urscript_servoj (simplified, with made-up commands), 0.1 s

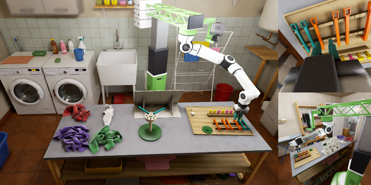R joints -54 74 108 59 -85 -67 21, 861 188 100, -1 0 -100, -51 -86 0, 24. Torso joints 587. Base. Camera 1477 -1005 1074, -74 37 -56, 44 90 0
servoj([-0.9356, 1.2979, 1.8847, 1.0376, -1.4848, -1.1724, 0.3718])
rq_move(190)
set_torso([0.587])
set_base([0.000, 0.000, 0.0000])

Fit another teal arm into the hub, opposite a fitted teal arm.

servoj([-0.8898, 1.2584, 1.8538, 0.8284, -1.5144, -1.1556, 0.4815])
